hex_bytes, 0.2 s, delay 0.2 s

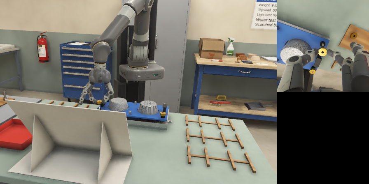R -194 433 1129, -4 100 -1, -99 -4 -13, 25, tips 0 -26 175, 30 94 176, 0 22 178, -30 95 176. Base. Camera 549, 1 32 95, 100 -4 0

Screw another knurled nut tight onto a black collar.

8808048377FD7FE81DEE4800800800800800800800800800800800800800800800
